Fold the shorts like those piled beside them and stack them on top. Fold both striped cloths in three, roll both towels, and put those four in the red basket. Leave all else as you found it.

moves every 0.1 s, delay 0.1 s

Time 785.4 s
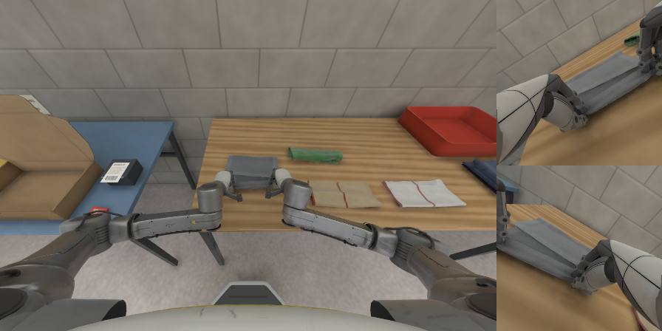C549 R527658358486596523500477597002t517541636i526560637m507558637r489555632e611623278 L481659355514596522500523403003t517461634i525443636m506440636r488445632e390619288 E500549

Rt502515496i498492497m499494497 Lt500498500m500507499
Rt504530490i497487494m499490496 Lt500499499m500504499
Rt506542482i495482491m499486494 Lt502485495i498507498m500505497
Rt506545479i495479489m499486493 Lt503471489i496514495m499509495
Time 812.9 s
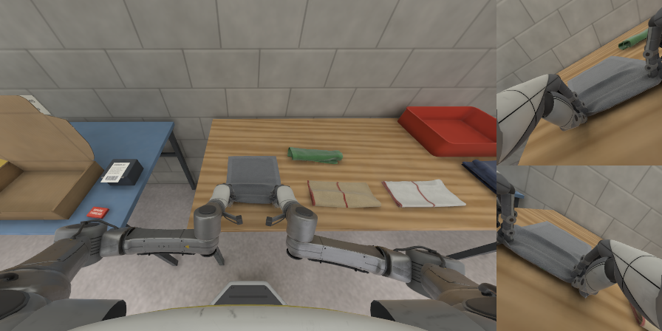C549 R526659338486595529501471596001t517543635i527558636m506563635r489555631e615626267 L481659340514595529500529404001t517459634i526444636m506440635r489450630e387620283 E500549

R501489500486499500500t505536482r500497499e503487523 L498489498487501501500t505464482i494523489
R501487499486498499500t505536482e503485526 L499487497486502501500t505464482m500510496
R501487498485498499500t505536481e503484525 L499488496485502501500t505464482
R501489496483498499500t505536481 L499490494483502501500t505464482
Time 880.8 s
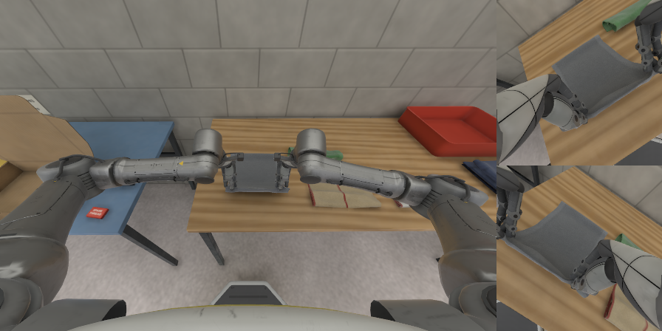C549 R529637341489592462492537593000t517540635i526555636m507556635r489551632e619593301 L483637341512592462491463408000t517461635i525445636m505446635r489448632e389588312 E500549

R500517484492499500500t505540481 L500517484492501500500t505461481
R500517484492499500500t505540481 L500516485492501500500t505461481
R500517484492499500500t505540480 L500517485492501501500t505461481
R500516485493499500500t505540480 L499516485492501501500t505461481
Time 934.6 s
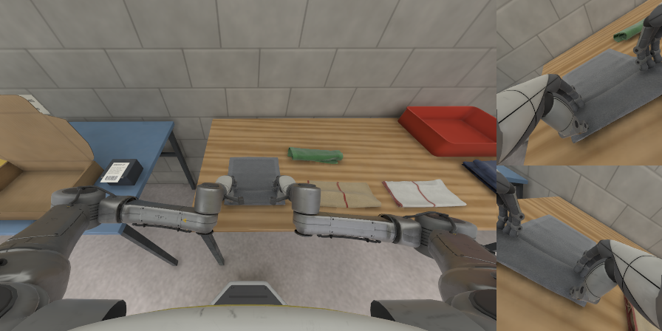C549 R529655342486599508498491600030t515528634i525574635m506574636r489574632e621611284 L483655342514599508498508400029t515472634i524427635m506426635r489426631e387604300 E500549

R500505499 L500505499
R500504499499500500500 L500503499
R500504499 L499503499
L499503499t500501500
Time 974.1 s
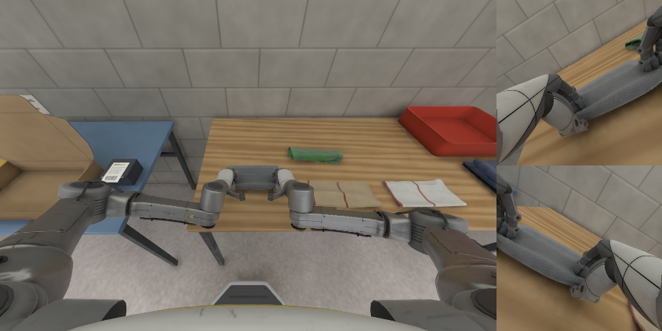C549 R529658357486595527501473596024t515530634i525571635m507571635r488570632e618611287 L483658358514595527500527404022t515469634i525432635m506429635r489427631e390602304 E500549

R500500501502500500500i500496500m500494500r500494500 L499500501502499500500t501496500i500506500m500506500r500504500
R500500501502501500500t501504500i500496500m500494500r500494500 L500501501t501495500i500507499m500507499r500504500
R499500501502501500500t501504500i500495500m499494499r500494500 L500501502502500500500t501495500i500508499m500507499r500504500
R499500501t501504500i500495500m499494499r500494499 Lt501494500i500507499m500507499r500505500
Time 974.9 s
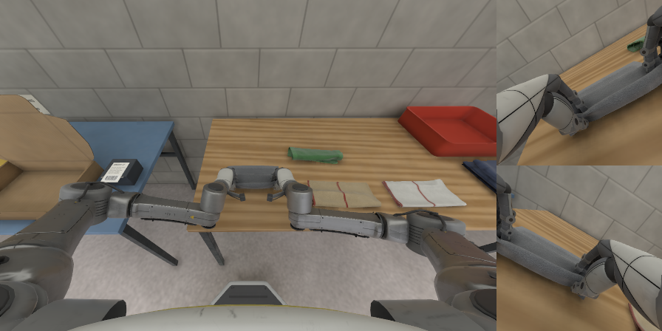C549 R529657359486594531501469595011t516535635i525562636m507562636r488558632e618612286 L483658359514594530500530405014t515468635i526442636m507435635r489436632e390603304 E500549

R500501499i500493500r500494499 Lt502483495i498508496m500504498r500509499
Ri499492499 Lt503470490i496515493m499508497
Rt501506499i499494499m500499500r500497499 Lt505462484i495520490m499510496r500507499
Rt502519495i498491496m500495498 Lt504466485r500507497
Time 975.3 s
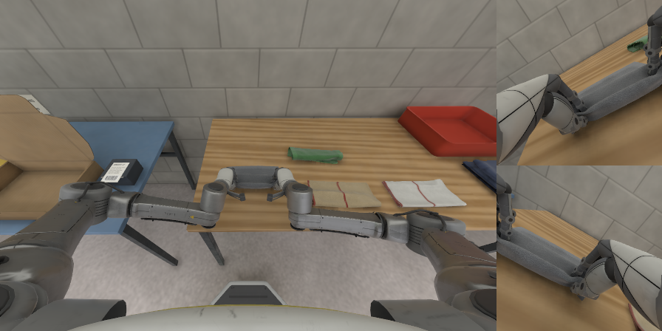C549 R529657359486594531501469595010t516533635i526556636m507562635r488554632e618612286 L483657359514594530500531405006t516462634i525443636m506437634r489441632e390603304 E500549

Rt504532489i496485493m499492497 Lt504467485r500507497
Rt505540482i495479490m499489495 Lt504467484i495522489m500509496r500507497
Rt505538482 Lt504467484i495523489m500510496
Rt505537482i496478489 Lt504467484
Rt505537483r501497499 Lt504467484
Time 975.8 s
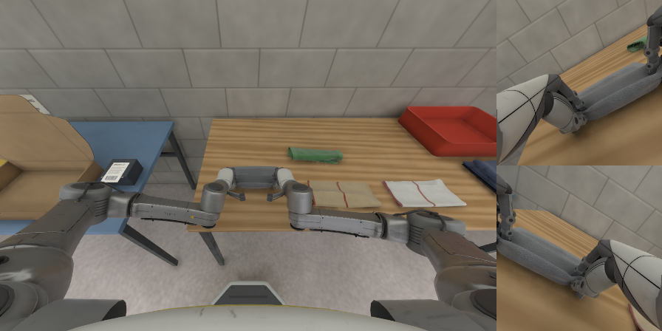C549 R528657359486594531501469595004t517539635i524557636m506561635r488554632e618612286 L483657359514594530500531405005t517461633i525442636m506438634r489443632e390603304 E500549

R501501499499500500500t505537483i496477489m500488495 L499501499t504466484
R501498500494500500500t505536483 L499498500494500500500t504466484
R501495500488499500500t505537483r500497499e503482516 L499495500489501500500t504466484
R501492500485498499500t505537482 L499492500486502500500t504466484i495524489
R500491499485498499500t505537482 L499491500485502501500t504466484
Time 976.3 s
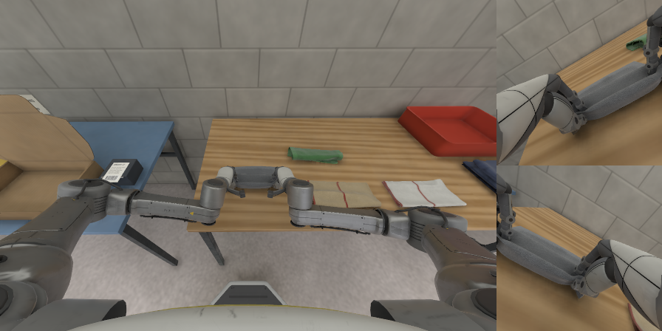C549 R529656359485596523501477597004t517539635i525557636m508560636r489553632e618609289 L483657359514596523500524403005t517461634i525442636m506439634r489445631e389601305 E500549

R500490499486498499500t505537482 L499490500485502501500t504465484m499509496e500474515
R501490499486498500500t505537483 L499489500485502501500t504465484i495524489m499509496e500473515
R501490502486498500500t505537483 L499491501486502501500t504465484e501475514
R501492503485498499500t505537483i494477490 L499492503486502501500t504464483m500509496r500503499
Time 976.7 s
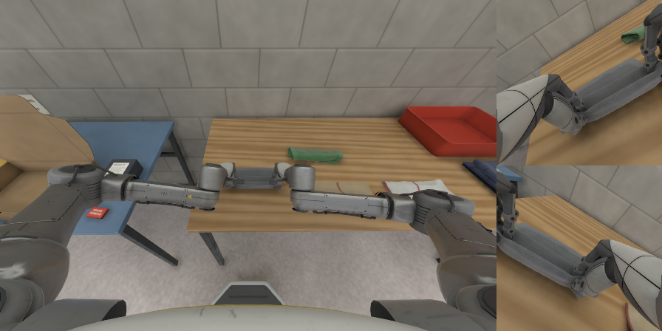C549 R529654358486599503498497600003t517539635i525557636m508560635r489552632e619600296 L483654358514599502496503400005t516462634i525443636m506440634r489446631e389591310 E500549

R501493505485498499500t505538482 L499493505485502501500t505463483
R501493505485498499500t505538482m498488495 L499493505485502500500t505463483m500509496
R501493505486498499500t505539482 L499493505485502500500t505463483r500503499
R501493504486497499500t505540482i492478490m498488495 L498493505486502501500t505463483m500509496
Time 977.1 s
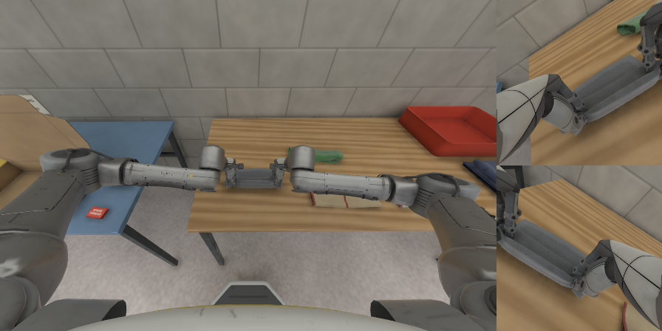C549 R529651358487597481495518598003t516538635i527555636m507559635r489552632e618592303 L483651359513597481493482402004t516463634i525445636m506440634r489447630e390582315 E500549

R501493504486497500500t505540481 L498493505486502501500t505462483
R501494505485498500500t505541481m500488495 L498494505486502501500t505462483
R501495508484498499500t506541481e485484519 L498495507484502501500t505462482r500503499
R501497510483498498500t506541481e481484521 L499497510483502502500t505462482i494523489m499509496
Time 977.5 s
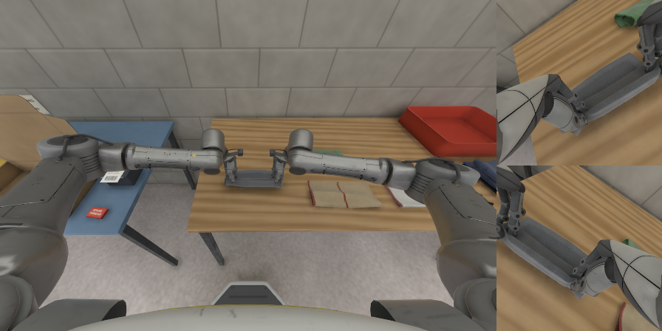C549 R529648359488591461492538592002t516537636i527554636m506557635r489551631e614585309 L482649360512591461491462408004t516463635i525445636m506441634r488448630e393575319 E500549

R501497512483497499500t506542481i492479490 L499498512483502502500t505462482
R502498512483497499500t506542481 L498498512483503501500t505462482
R501498511483497499500t506542481 L498497512482503501500t505461482m500509496r501503499
R501498510483497499500t506542480 L498498511483503501500t505461482
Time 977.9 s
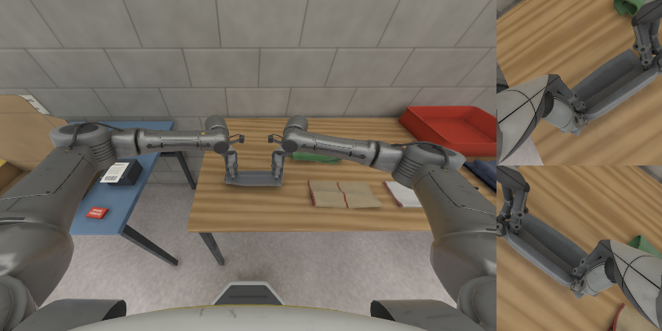C549 R529647363491579440489559580002t516537636i527553635m507557635r489551631e607580317 L483647363509579440489441420004t516463635i525445636m506441634r488449630e401571324 E500549

R502499510488498499500t506542480m498489495 L499499510489502501500t505461482
R502500510t506543480 L498501509494501501500t505461482m500509496
R502502509498499499500t506543480 L498502508t505461482
R502502508498499500500t506543480 L498502508498501501500t505461482e515499504
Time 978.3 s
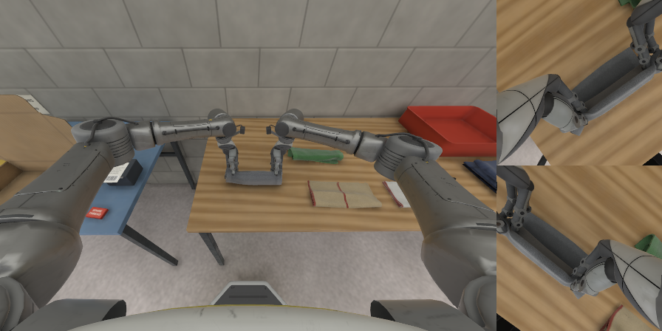C549 R529646366493568427488572568002t516537636i527553635m506556635r489551631e598579321 L483647367507568427487428432004t516463635i525446636m506442634r489450630e410571327 E500549

R502502509498500500500t506543480 L497502509498501501500t505461482e517501505
R502502510498500499500t506543480 L497502510498500501500t505461482e516502504
R502503509498499499500t506543480 L497503510498500501500t505461482
R502503508498499499500t506543480 L498503509t505461482
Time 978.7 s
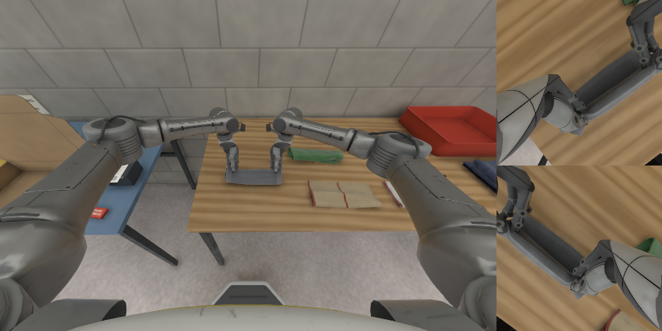C549 R529647370493565424487575565001t516537636i527553635m505556635r489551631e593579324 L483647371507565424487425435004t516463635i525446636m507442634r489450630e415571329 E500549

R502504509t506543480 L498504508499501500500t505461482
R502506509t506543480 L497506508t505461482
R502507509t506543480 L497507509t505461482
R502507509t506543480 L497508509t505461482
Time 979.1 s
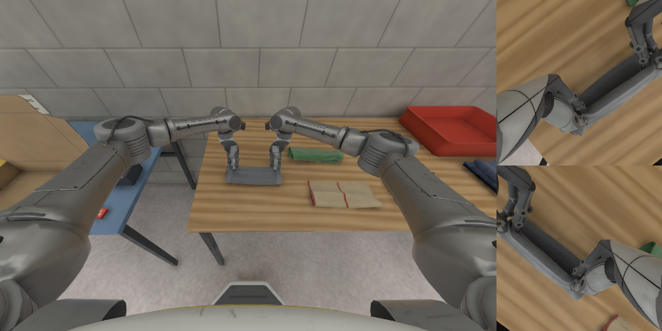C549 R529649374493563423487576564001t516537636i526553635m505556635r489551631e588579326 L483649374507563423486424436004t516463635i525446636m507442634r489450630e420573330 E500549

R502507509t506543480 L498508509t505461482
R502507508t506543480 L497507509t505461482
R503505505t506543480 L497504505t505461482
Rt506543480 Lt505461482
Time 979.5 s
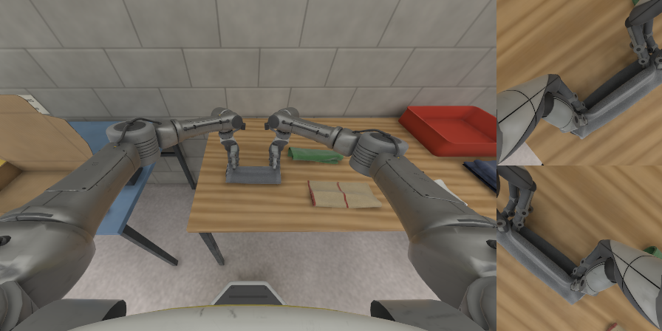C549 R529652378493563423487576564001t516537636i526553635m505556635r489551631e583581327 L483652378507563423486424436004t516463635i525446636m507442634r489450630e426575331 E500549

Rt506543480 Lt505461482
R502500499t506543480 L497500499t505461482
Rt506543480 Lt505461482
Rt506543480 L497501500500500501500t505461482
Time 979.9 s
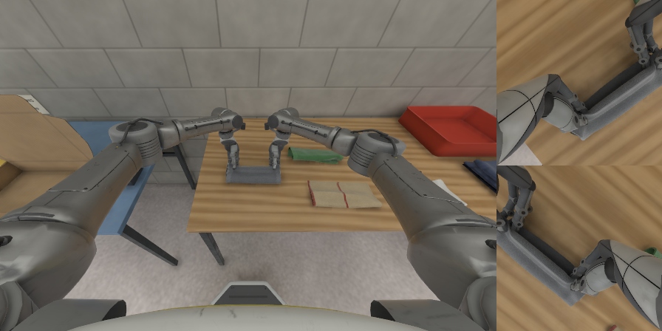C549 R529652378493563423487576564001t516537636i526553635m505556635r489551631e582581327 L483652379507564423486424436004t516463635i525446636m507442634r489450630e426575331 E500549

R502502501t506543480 L497503501t505461482
R502504503t506543480 L498504502t505461482
R502506503t506543480 L498505502t505461482
R501506503t506543480 L497505503t505461482
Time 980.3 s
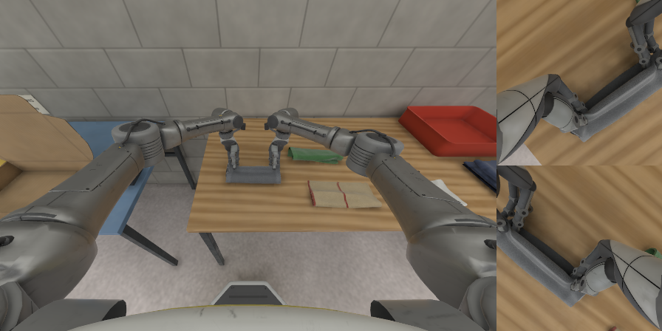C549 R529653379493563423487576564001t516537636i526553635m505556635r489551631e581581327 L483653380507563423487424436004t516463635i525446636m507442634r489450630e428576331 E500549

Rt506543480 Lt505461482
Rt506543480 Lt505461482
R502500499t506543480 L498500498t505461482
Rt506543480 Lt505461482
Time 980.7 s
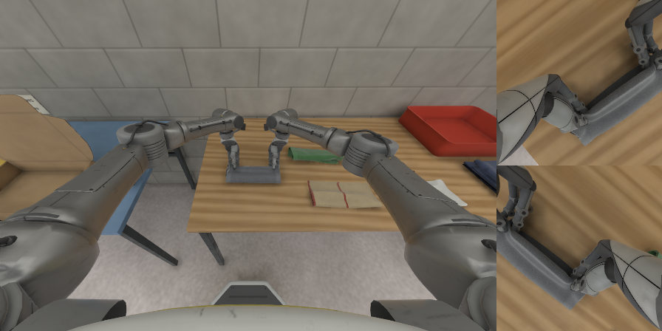C549 R528654380493563423487576564001t516537636i526553635m505556635r489551631e579582327 L483655381507563423487424436004t516463635i525446636m507442634r489450630e430576331 E500549

Rt506542480 Lt505462483
R502499498501500500500t504532487i496490495m501496497r500505500 L497499498501500501500t503471489i497513494m499504498r500496500
R502497497502500500500t501510495i499505499m501507499r500514501 L497498497502500501500t501491496i499496499m499494500r499485502
R503497496t499494498i499516501m501512499r500518500 L497497496502500500500t499505499i500485500m500488501r500482501
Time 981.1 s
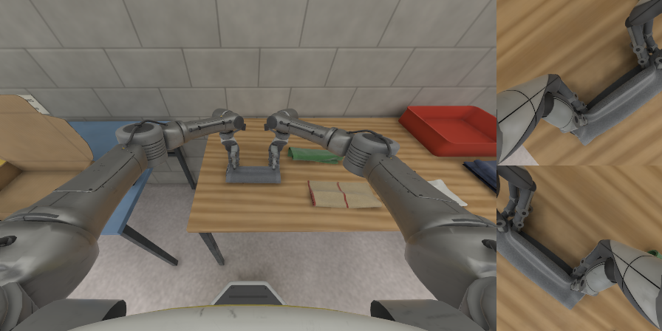C549 R529654380493564423487576564002t516537636i527554636m506557635r489554631e580582327 L483654381507564423487424436004t516463635i526445636m507441635r489447630e430576331 E500549

R502497496502501499500t499491498i499517500m500514500r500512500 L497496495502500500500t499508499i499483500m500488500
R501497496503501499500t498489500i498514499m500511501r500509499 L498496496502500500500t498510500i499486499m500491501r500490500
R500496496t499494500i498507499m500505501 L499497496502500500500t499505500i499493499m500497500r500495500
R500496496502500500500t500499500i499501499m500500501r500503500 L499497496502499500500t500501500i500500499
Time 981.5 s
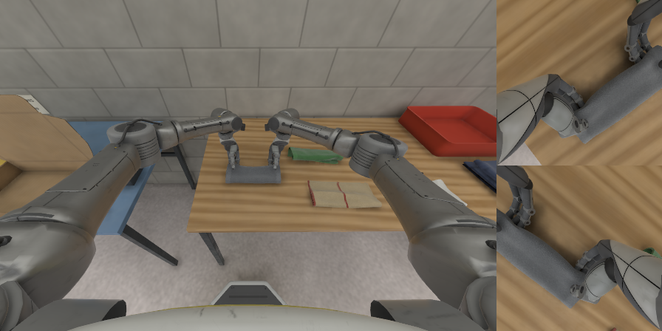C549 R529653379493567426488573567027t515529634i525573635m506573635r489571631e584581326 L483653380507566425487426434028t515471634i525427635m506427635r489429631e425575330 E500549

R500496497502500500500t500501500i500498500m500499500 L499496496502499500500i500502500m500501500
R500496499504500500500m500499500 L500496499504500500500m500501500
R500496502505501501500 L500496502505500500500
R500497504506501501500 L500497503506499500500
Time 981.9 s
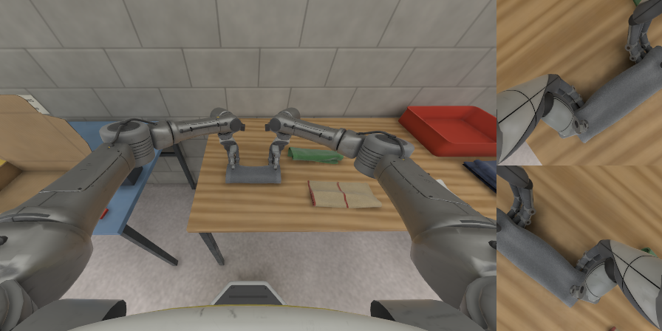C549 R529652379493570429488571570027t515529634i525572635m506572636r489572631e587581325 L482652379507569428487429430027t515471634i525428635m506428635r489428631e422574330 E500549

R500496503507501500500e505495500 L500496503507499499500
R500491500510501500500e515494496 L499491501510498499500
R501485498514502500500 L498484498514498499500e475489496
R501482496517503501500 L499481495517498500500e471485494
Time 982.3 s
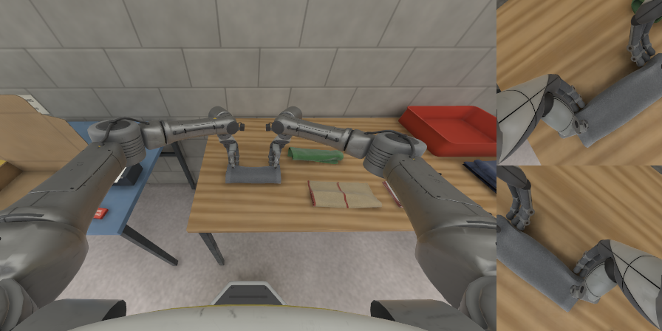C549 R529650380492578438489561578026t515529634i525572635m506572636r489572631e592579324 L482650381509578437489438422027t515471634i525428635m506428635r489428631e417573329 E500549

R500482494517503501500 L500482494517498499500
R500488492516502501500 L500489492516497499500
R500495490515502501500 L499495490515497499500
R500500488515502501500 L499499488515498499500
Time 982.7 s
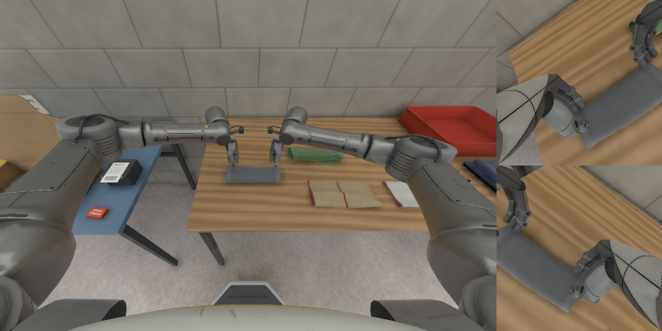C549 R529645380489590458491541591026t515529634i525572635m506572636r489572631e604578319 L482645380511590458491459409027t515471634i525428635m506428635r489428631e404568326 E500549

R500500487515502501500 L499500487515498499500
R500499487514502500500 L500500487514498499500
R500500487514502501500 L500500487514498499500
R500501488515503501500 L499500488515498499500
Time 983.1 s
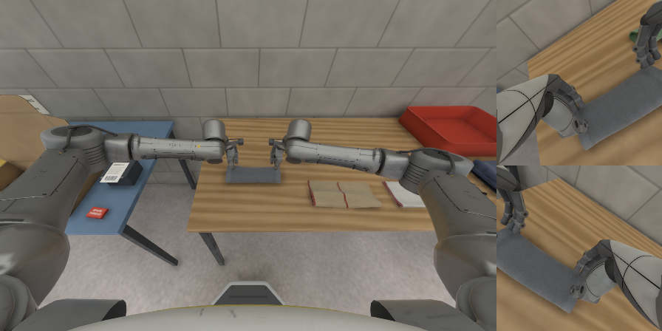C549 R529645376488597479494520598026t515529634i525572635m506572636r489572631e611582313 L482645376513597479494479402027t515471634i525428635m506428635r489428631e396572322 E500549

R500501488515502501500 L499501488515498499500
R500501488515502500500 L499501489515498500500e493518490
R500501489515502500500 L500502489515498500500e495519490
R500501489515502500500 L500502489515498500500e495521489
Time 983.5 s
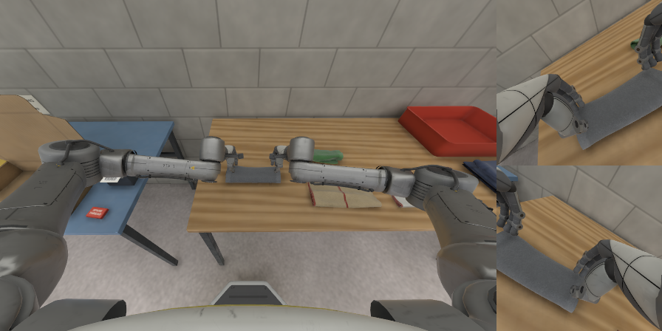C549 R529645372486599501497499600026t515529634i525572635m506572636r489572631e616590306 L482645373514599501496501400027t515471634i525428635m506428635r489428631e391579317 E500549

R500502490514502500500 L500502489514498499500e497522489
R500502493509502500500 L499501493509498500500
hold
hold
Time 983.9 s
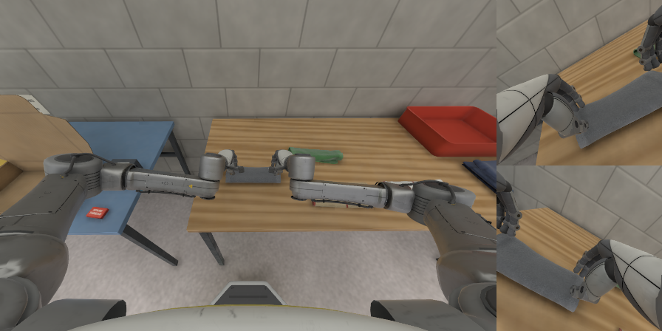C549 R529645370486598517500483598026t515529634i525572635m506572636r489572631e618597300 L482645371514597517499517402027t515471634i525428635m506428635r489428631e390586313 E500549

L500501500500500500500
hold
hold
R498504494502500500500t500497500i500503500m500503499r500503500 L501504495501500500500t500503500i500497500m500497500r500497500
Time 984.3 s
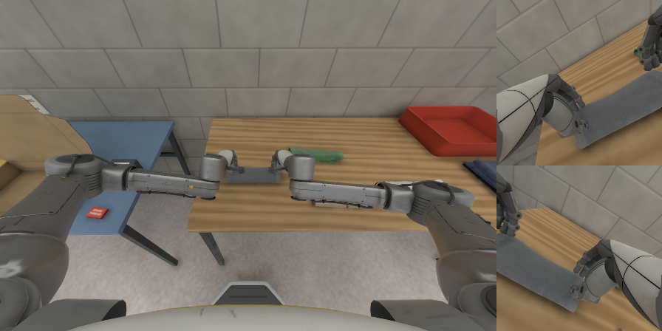C549 R529646370486598517500483599026t515529634i525572635m506572636r489572631e618597299 L482646371514597517499517402027t515471634i525428635m506428635r489428631e390587313 E500549

R496510490503500500500t499494500i500506500m500506499r500506500e498511494 L503510490503500500500t499506500i500494500m500494500r500493500
R497515487504500500500t499491500i500509500m500509500r500509500e498514491 L503514488504500500500t498509500i500491500m500491500r500490500
R499514489504501500500t499492500i500508500m500508500r500508500e499513491 L501514489504499500500t499508500i500492500m500492500r500492500
R500513493 L500513492
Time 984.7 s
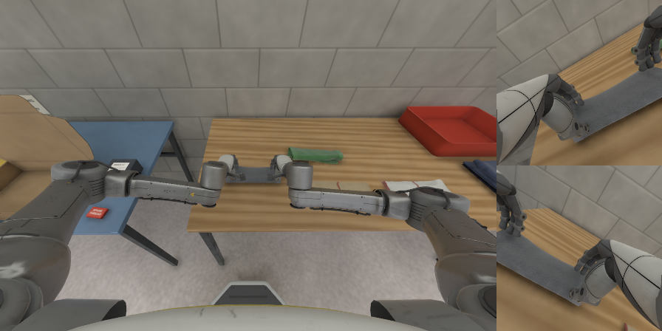C549 R528650367486597521500479598041t514523634i525579635m506579635r489580631e617601297 L483650368514597521499521402041t514478634i525421635m506421635r489420631e390591311 E500549

R500512497501500500500m500502500 L500512496
R500511499 L500511499
R500511499 L499511499
R500507499 L499508499
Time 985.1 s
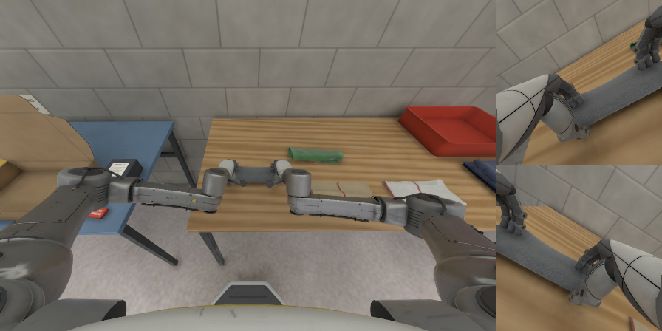C549 R528655366486596523500477597047t513519634i525583635m506583635r489583631e617605294 L483655366514597522500522403048t513481634i525417635m506417635r489417631e391595309 E500549

R500504499 L500505499
R499504499 L500504499
R499504499 L499504499
hold
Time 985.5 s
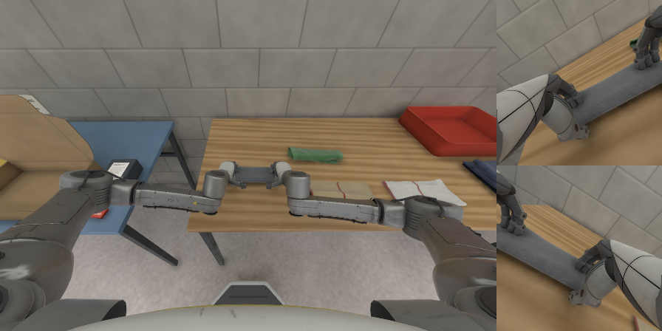C549 R528657366486596523500477597047t513519634i525583635m506583635r489583631e616606294 L483657366514596523500523403048t513481634i525417635m507417635r489417631e392597309 E500549

hold
R500501500
Rm500500501 Li500500501r499500500
Rt500502500i500499500m500499500r500498500 Lt500498500i500501500m500501500r500502500
Rt501505500i500496500m500496500r500495500 L500501500500500500500t501495500i500505500m500505500r500505500
R500501501501500500500m500495500r500495500 L500501502501500500500i500505500
R500501502t501504500i500496500r500495500 L500501502501500499500t501496500i500505500r500505500
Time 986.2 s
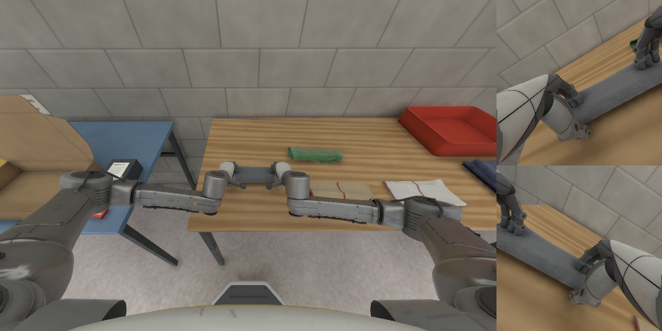C549 R528658366486596523500477597045t514521634i525582635m506582635r489582631e616607294 L483658367514596523500523403045t514479634i525418635m507418635r489418631e391597309 E500549

R500500502501500501500t501503500i500496500m500496500r500495500 L500501501501500499500t500497500i500505500m500504500r500505500e501499501
R500500501501500501500t500503500i500496500m500496500r500495500 L499501501501500500500t500497500i500505500m500504500r500505500
R500501501501501500500t500503500i500496500m500496500r500495500 L500502501501500500500t500497500i500505500m500504500r500505500
R500501502502501500500t500503500i500496500m500496500r500495500 L500502501501499500500t500497501i500506500m500504501r500505500
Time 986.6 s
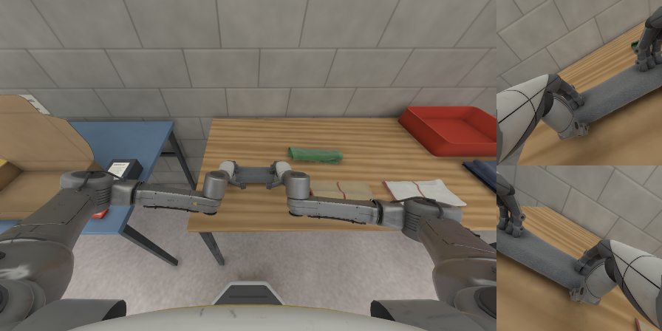C549 R528657367485596525500475597035t514525634i525577635m506577635r489576632e616607293 L483658368514596525500526403036t514475634i525424636m507423635r489423631e392597309 E500549

Rt501503500i500496500m500496500r500494500 L500501501501499500500t501497501i500506500m500504501r500505500
R500501501501500500500t501504500i500496500m500496501r500494500 L500501501501500500500t501496500i500506499m500504500r500506500
R500500502501500500500i500496500m500496501r500494500 L500502501501500500500t501493500i500507500m500505500r500506500
R500500502502500500500t501504500i500495500m500496500r500493499 L499502502501500499500i500507500m500505500r500506500
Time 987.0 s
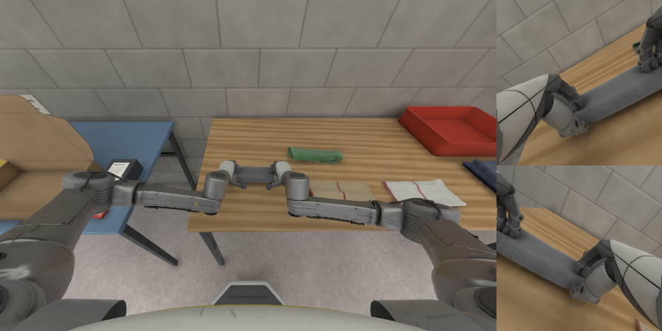C549 R528657368486595528501472596028t515528634i525573635m506573635r489571632e615608293 L483657369514595528500528404028t515473635i525429636m507427635r489428632e392598309 E500549

R500501502t501504500i500495500m500495500r500493499 L500502502501500499500t501494500i500506500m500505500r500506499
R500501502501500500500t501504500i500495500m500495500r500493499 L500502501501500500500t501493499i500508499m500506500r500507499
R500501502501501500500t501505500i500494500m500495500r500494500 L500502501501499500500t501493499i499508499m500505500r500506499
Rt501505500i500494500m500495500r500494500 Lt501493500i499508499m500506500r500505500
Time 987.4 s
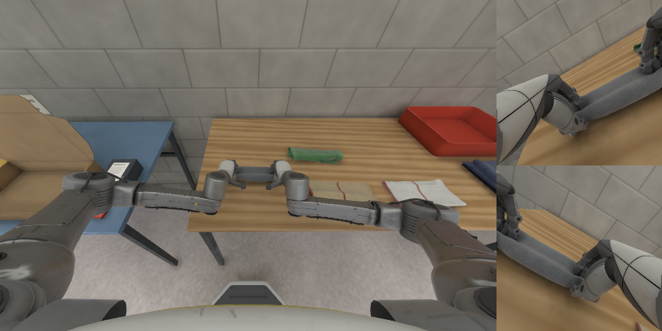C549 R528657370486594530501470595021t515531634i525568636m506568635r489564632e615609293 L483657370515594530500530405018t516467635i526434636m507432635r489433632e392598309 E500549

Rt501505500i500494500m500495500r500494500 L499502500500500500500t500498500i499509499m499506500r500506500
Rt501505500i500493500m500494500r500493499 Li500503499m499506499
Rt501506500i500492499m500494499r500492499 Lt502487497i499508497m500504498r500508499
Rt500501500i499491499m500493499r500492499 Lt503473491i497515494m500507496r500508499
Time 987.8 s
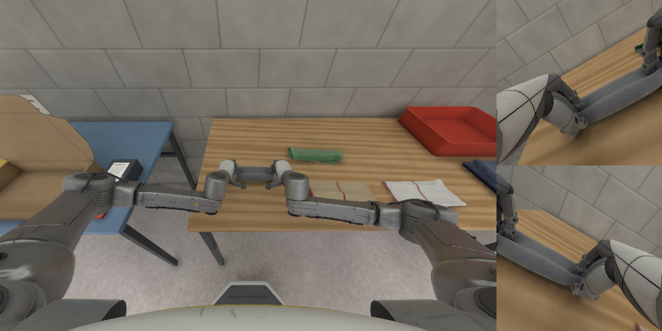C549 R528657370486594531502469595013t516534635i525563637m507564636r489559633e615609293 L483657371515594531501531405014t515468636i525439637m506436636r489438632e392599309 E500549

Ri499491498m500499499 Lt505462484i496521491m499511495
Rt501512497i498492497m500496498r500496498 L500503499t505461482i495523490m499511495r500507497
Rt503527491i497487494m499493496 Lt505463482i495522490r500508496
Rt505539484i495481491m499489495r500494497 Lt505463483
